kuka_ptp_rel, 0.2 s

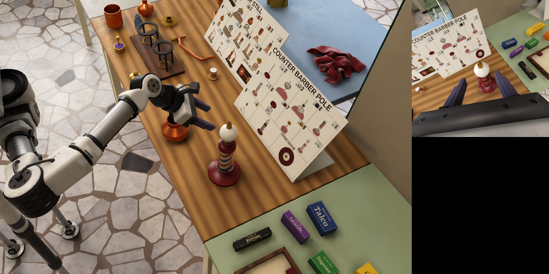R joints 88 105 -77 123 -108 62 57, 751 -182 326, 72 -13 -68, -19 -98 0, 63. Torso joints 629. Base. Camera 480 -841 1180, 22 56 -80, 94 -35 2

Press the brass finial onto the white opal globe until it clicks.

PTP_REL {A1 2.96, A2 0.61, A3 3.14, A4 2.90, A5 2.56, A6 1.22, A7 -0.03}
GRIP(95.7)
